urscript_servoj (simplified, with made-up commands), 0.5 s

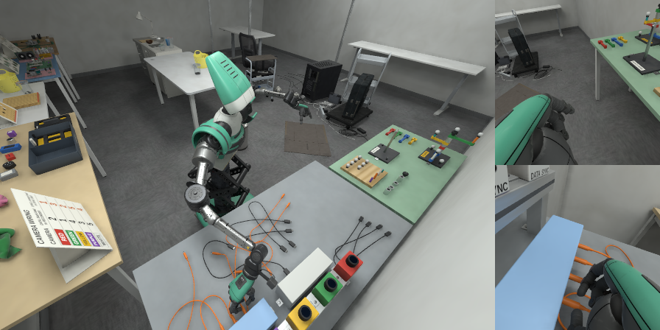R joints 54 72 -47 64 38 -85 125, 459 -724 842, 27 -21 -94, -61 -80 0, 9, tips 15 31 107, 18 64 108, 6 44 66, -10 42 58, -22 41 53. L joints 111 111 -94 130 54 -68 98, 442 470 992, 45 -21 -87, -44 -90 -1, 72, tips 15 12 123, 15 -106 124, 6 -43 75, -10 -40 66, -21 -39 60. Torso joints 213. Base. Camera 528 -920 1748, -26 69 -68, 93 38 2
right: servoj([0.9371, 1.2596, -0.8217, 1.1142, 0.6558, -1.4900, 2.1889])
right: rq_move(232)
right: set_thumb([0.015, 0.031, 0.107])
right: set_index([0.018, 0.064, 0.108])
right: set_middle([0.006, 0.044, 0.066])
right: set_ring([-0.010, 0.042, 0.058])
right: set_little([-0.022, 0.041, 0.053])
left: servoj([1.9297, 1.9387, -1.6448, 2.2753, 0.9461, -1.1935, 1.7156])
left: rq_move(65)
left: set_thumb([0.015, 0.012, 0.123])
left: set_index([0.015, -0.106, 0.124])
left: set_middle([0.006, -0.043, 0.075])
left: set_ring([-0.010, -0.040, 0.066])
left: set_little([-0.021, -0.039, 0.060])
set_torso([0.213])
set_base([0.000, 0.000, 0.0000])

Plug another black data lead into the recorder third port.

right: servoj([0.8532, 1.5974, -0.7662, 1.5269, 0.8847, -1.6280, 2.2793])
right: rq_move(230)
right: set_thumb([0.016, 0.029, 0.107])
right: set_middle([0.006, 0.044, 0.073])
right: set_ring([-0.010, 0.041, 0.064])
right: set_little([-0.022, 0.039, 0.057])
left: rq_move(66)
left: set_index([0.015, -0.105, 0.123])
set_base([0.000, 0.000, -0.0006])
